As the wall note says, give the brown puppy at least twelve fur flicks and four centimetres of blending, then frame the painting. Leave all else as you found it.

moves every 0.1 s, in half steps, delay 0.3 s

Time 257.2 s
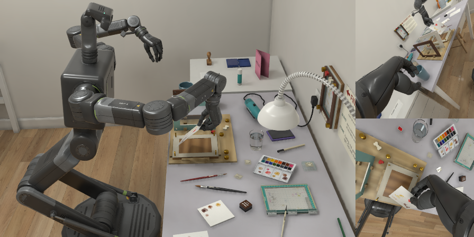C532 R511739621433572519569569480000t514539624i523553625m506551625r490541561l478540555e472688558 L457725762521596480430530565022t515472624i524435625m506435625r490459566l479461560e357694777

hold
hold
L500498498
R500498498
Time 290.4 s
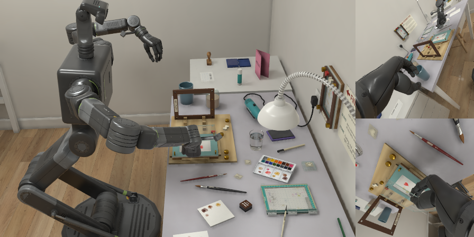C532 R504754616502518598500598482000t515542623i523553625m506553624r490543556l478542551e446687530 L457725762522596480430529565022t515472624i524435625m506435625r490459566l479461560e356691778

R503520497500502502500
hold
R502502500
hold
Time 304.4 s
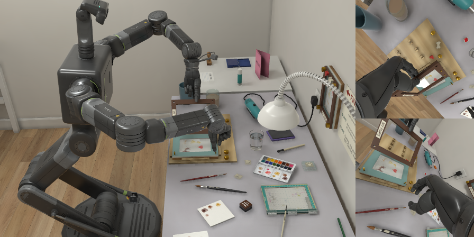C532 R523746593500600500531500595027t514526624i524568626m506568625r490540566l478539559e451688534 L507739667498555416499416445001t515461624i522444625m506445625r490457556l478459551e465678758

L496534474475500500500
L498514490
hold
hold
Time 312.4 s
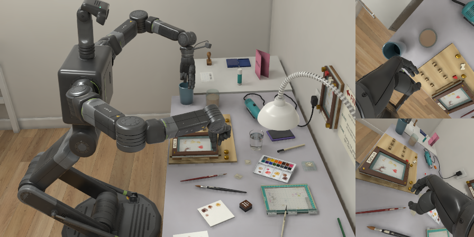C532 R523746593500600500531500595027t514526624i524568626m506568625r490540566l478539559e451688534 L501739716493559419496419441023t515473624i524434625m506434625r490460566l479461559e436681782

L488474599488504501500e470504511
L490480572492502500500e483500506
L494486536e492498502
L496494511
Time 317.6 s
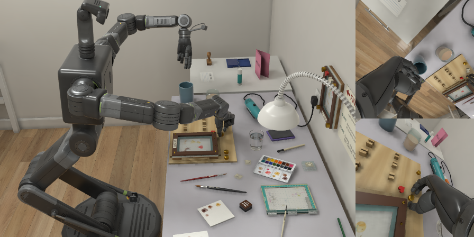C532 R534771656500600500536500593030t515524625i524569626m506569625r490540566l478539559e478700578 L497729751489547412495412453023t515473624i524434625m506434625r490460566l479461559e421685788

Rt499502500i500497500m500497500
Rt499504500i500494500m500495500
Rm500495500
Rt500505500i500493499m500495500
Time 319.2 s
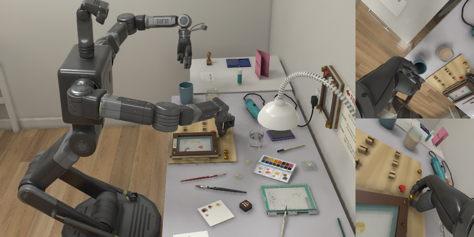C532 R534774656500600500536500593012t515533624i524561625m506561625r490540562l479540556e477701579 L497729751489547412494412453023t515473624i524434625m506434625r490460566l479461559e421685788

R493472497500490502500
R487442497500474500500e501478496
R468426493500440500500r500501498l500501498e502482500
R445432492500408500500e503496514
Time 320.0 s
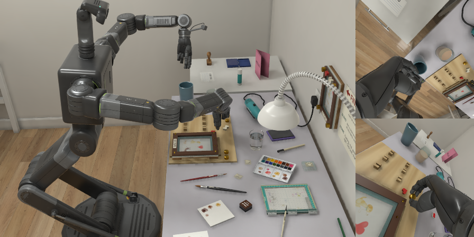C532 R528762655500600500497500600012t515533624i524561625m506561625r490542557l478542551e478699578 L497729751489547412494412453023t515473624i524434625m506434625r490460566l479461559e421685788

R417498488500382502500e505498558
R420502490498382500500e505496556
R420504490498382500500e503494551
R424506489498386500500e502494543
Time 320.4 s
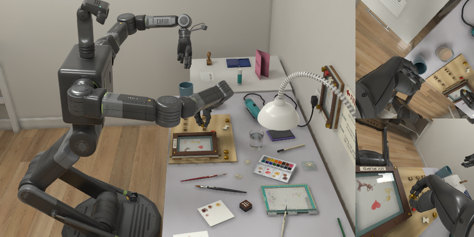C532 R512759654501600500424500565012t515533624i524561625m506561625r490542556l478542551e479700587 L497729751489547412494412453023t515473624i524434625m506434625r490460566l479461559e421685788

R436504490499404502500e499492533
R451504493499428502500e500494527
R472502494498460500500
hold
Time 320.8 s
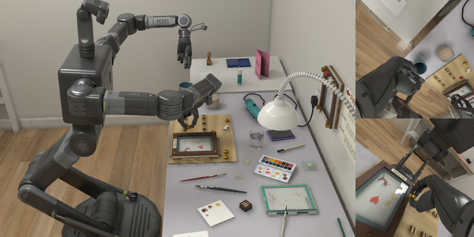C532 R496760652501600501401501488012t515533624i524561625m506561625r490542556l478542551e480698595 L497729751489547412494412453023t515473624i524434625m506434625r490460566l479461559e421685788

hold
hold
B496501500
B486504500
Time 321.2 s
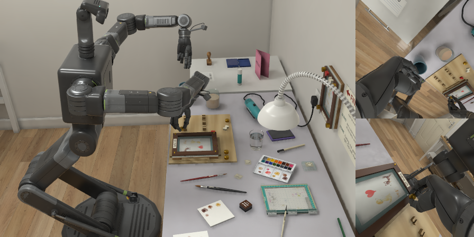C532 R489760651500600500411500455012t515533624i524561625m506561625r490542556l478542551e480697598 L497729751489547412494412453023t515473624i524434625m506434625r490460566l479461559e421685788

R496498499 B476507500
B475507500
B486504500
hold
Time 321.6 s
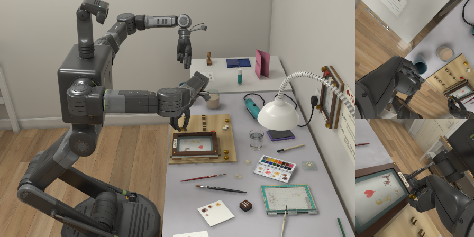C532 R488761652499600500411499455012t515533624i524561625m506561625r490542556l478542551e478697599 L496730751489547412495412453023t515473624i524434625m506434625r490460566l479461559e419685788

L517504492500502502500
hold
hold
hold
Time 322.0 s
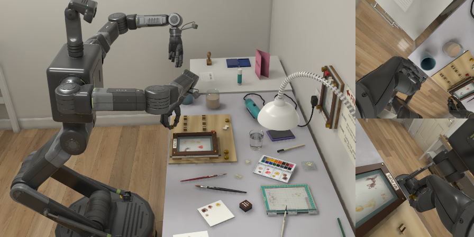C532 R479760655501600500411501455012t515533624i524561625m506561625r490542556l478542551e471697601 L486729754490547412494412454023t515473624i524434625m506434625r490460566l479461559e412685790

L490494500
hold
hold
hold
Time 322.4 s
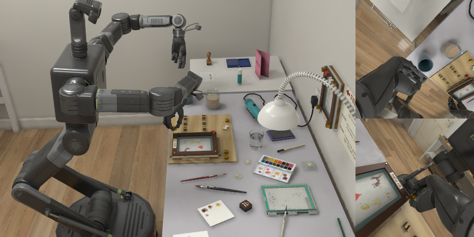C532 R481761654500600500411500455012t515533624i524561625m506561625r490542556l478542551e471697601 L489729753489547412494412454023t515473624i524434625m506434625r490460566l479461559e413685790

hold
hold
hold
hold
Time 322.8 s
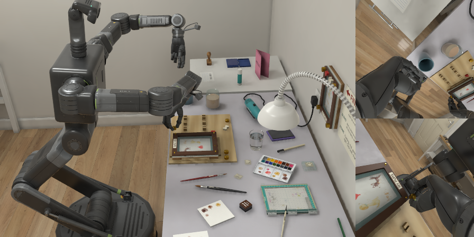C532 R481761654500600500411500455012t515533624i524561625m506561625r490542556l478542551e471698601 L489729753489547412494412454023t515473624i524434625m506434625r490460566l479461559e413685790

hold
R502510491
R507522486
R505522487
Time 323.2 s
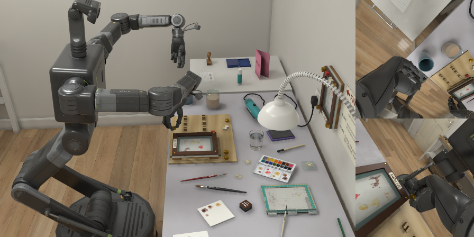C532 R481761654500600500411500455012t515533624i524561625m506561625r490542556l478542551e471698601 L489729753489547412494412454023t515473624i524434625m506434625r490460566l479461559e413685790

R501512494502498500500
R498504499
R496502501
hold
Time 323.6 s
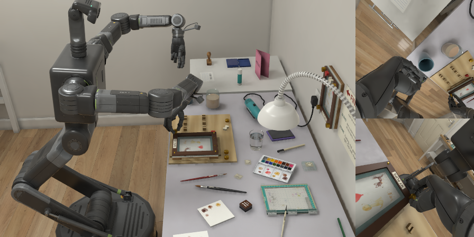C532 R482764652500600500410500455012t515533624i524561625m506561625r490542556l478542551e471699600 L489729753489547412494412454023t515473624i524434625m506434625r490460566l479461559e413685790

R497502497
R497502497
R500504498
hold
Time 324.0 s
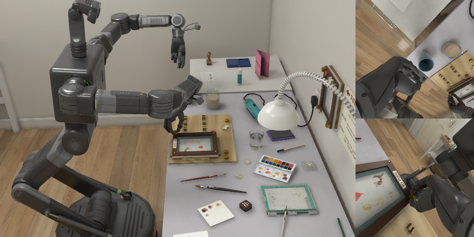C532 R482765652500600500411500455012t515533624i524561625m506561625r490542556l478542551e471700600 L489729753489547412494412454023t515473624i524434625m506434625r490460566l479461559e413685790

hold
R498498499500548500500
R498500499500596500500e497512441
R497500497500618500500
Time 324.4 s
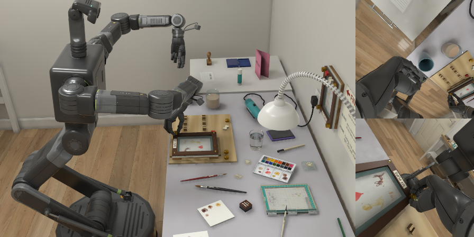C532 R482766652500600500411500455012t515534624i524561625m506560625r490542556l478542551e471701600 L489729753489547412494412454023t515473624i524434625m506434625r490460566l479461559e413685790

R498498499500620500500e486508405
R498498499500620500500
R498498499502618500500e471502394
R498500499502618500500
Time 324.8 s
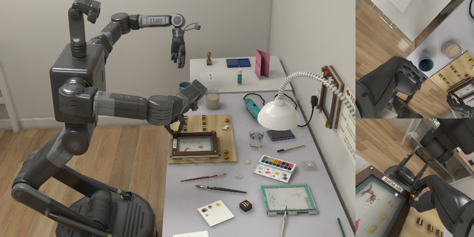C532 R482766652500600500400500496012t515534624i524561625m506560625r490542556l478542551e470702590 L489729753489547412494412454023t515473624i524434625m506434625r490460566l479461559e413685790

R498498499502614500500t502512497i498494498m500496499r500501500e468480413
R496498501502600500500e478458439
R498498500502582500500
R498498500502572500500
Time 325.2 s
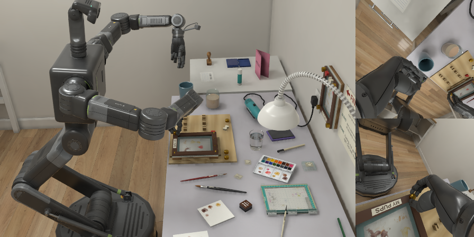C532 R482766652501600499440501580012t515533624i524560625m506560624r490542556l478542551e464703568 L489729753489547412494412454023t515473624i524434625m506434625r490460566l479461559e413685790

R498498500500568500500e495454489
R498498500500562500500e500454500
R498500500500558502500
R498500500502558501500
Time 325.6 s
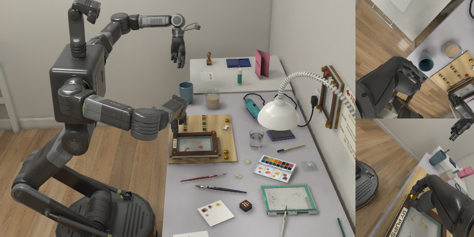C532 R482766652500600499492501600012t515533624i524560625m506560625r490543556l478542551e460694558 L489729753489547412494412454023t515473624i524434625m506434625r490460566l479461559e413685790

R498500500500566500500
R498500500500580500500
R498498500500590500500e510556526
R500498500500602498500
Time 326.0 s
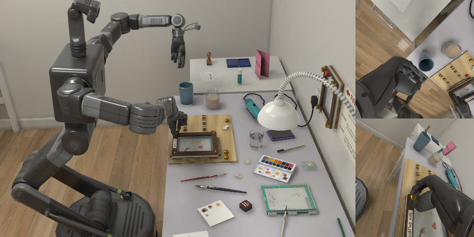C532 R481766652500600499540501592012t514533624i523560625m506560625r490543556l478542551e460690557 L489729753489547412494412454023t515473624i524434625m506434625r490460566l479461559e413684790

R500500502500614498500e531552581
R500498502500620498500
R500498502498622500500e528552611
R500500500499620502500t505512496e527522615
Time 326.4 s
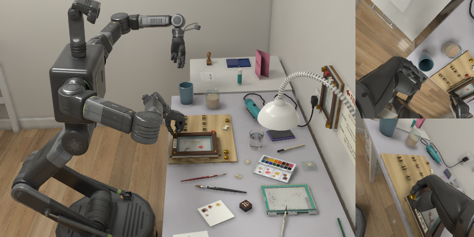C532 R481766652499600500586501551012t514533624i523560625m506561625r490543556l478542551e461701561 L489729753489547412494412454023t515473624i524434625m506434625r490460566l479461559e413685790

R498500499498618500500e528476615
R498498499496598499500e522458595
R500498498496570501500t503509498i499495499e513462567
R500496498498540500500t501503499i500498499m500498499e507472537
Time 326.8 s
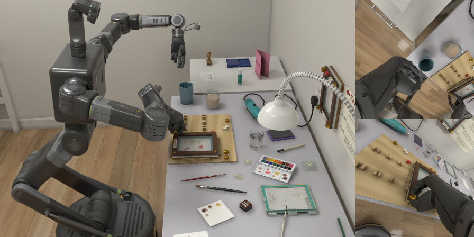C532 R481766653499600501595501469012t514533624i523560625m506561625r490543556l478542551e467710581 L489729754489547412494412454023t515473624i524434625m506434625r490460566l479461559e413685790

Rt499500500i500500499m500501500e504478519
Rt500499500i500501500
Rt500499500i500502500m500502500
Rt500498500i500502500m500503500
